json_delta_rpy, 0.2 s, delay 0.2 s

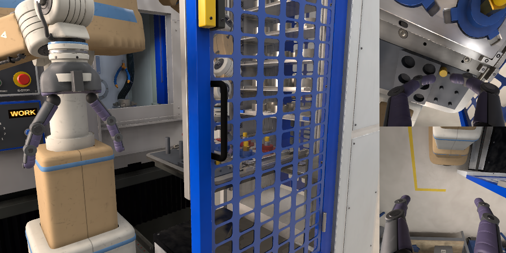R 340 -65 184, 0 0 -100, 0 100 0, 126, tips 0 -74 146, 0 74 147. L 122 445 28, 0 0 -100, 90 43 0, 24, tips 0 21 130, 0 -20 131. Base. Camera 833 -186 304, -80 58 -17, 59 81 -2

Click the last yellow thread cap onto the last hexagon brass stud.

{"left": {"position": {"x": -0.2, "y": -0.2, "z": -2.4}}}
